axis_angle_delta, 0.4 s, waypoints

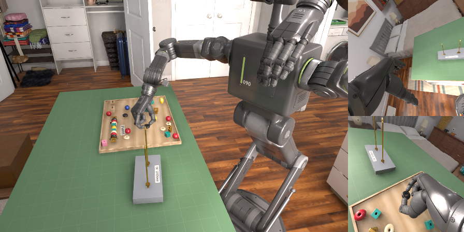R 402 -281 58, -2 31 -95, 100 9 0, 11, tips 18 27 106, 17 64 108, 7 43 68, -10 41 61, -21 40 55. L 361 217 439, 0 0 -100, -100 0 0, 96, tips 15 12 123, 21 -106 124, 4 -106 125, -13 -107 122, -28 -104 102. Base. Camera 887 484 643, -55 -66 -51, -77 64 0

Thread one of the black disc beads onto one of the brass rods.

right position: 5.7 5.3 6.7; rotation: 0.03 0.03 -1.00 11.3; gripper: 0.8; thumb: 0.0 0.2 -0.1; index: 0.1 -0.4 -0.2; middle: 0.0 0.0 0.0; ring: 0.0 0.0 0.0; little: 0.0 0.0 0.0
left position: 0.1 0.0 0.0; rotation: -0.68 0.73 -0.05 0.1
base: 0.0 0.0 0.0
